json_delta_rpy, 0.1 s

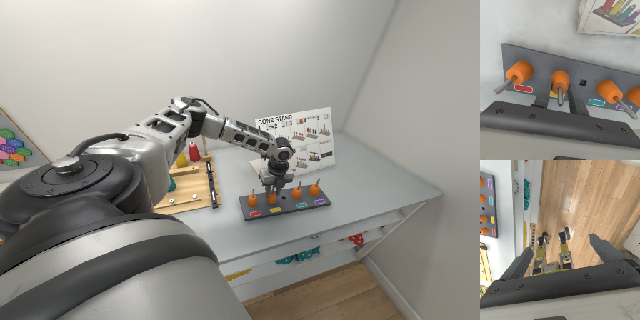R 374 -151 391, 0 0 -100, 0 -100 0, 110. L 463 297 62, 0 1 -100, 88 -48 0, 32. Base. Head 49 38. Camera 96 66 552, 51 60 -62, 76 -65 0

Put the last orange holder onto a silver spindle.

{"left": {"position": {"x": -0.2, "y": 0.0, "z": -0.5}, "grip": 0.00}}
